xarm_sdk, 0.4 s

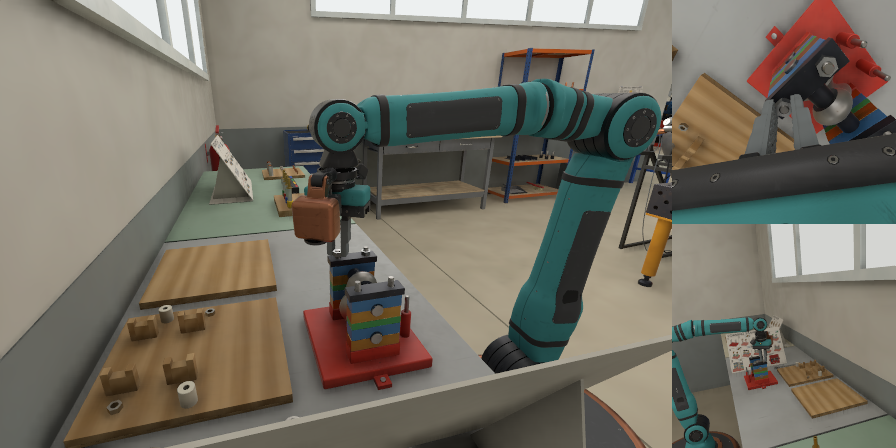R 516 -27 1018, 0 0 -100, -83 55 0, 16. Base. Camera 666 551 1282, -23 -91 -34, -97 25 -1
arm.set_servo_cartesian([516.3, -26.9, 1017.6, -180.0, -0.1, -123.6])
arm.set_gripper_position(124)
base.move(0.0, 0.0, 0.0)

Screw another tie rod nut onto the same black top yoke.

arm.set_servo_cartesian([515.7, -26.0, 1016.4, -179.7, -0.1, -181.3])
arm.set_gripper_position(0)
base.move(-0.1, 0.0, 0.0)
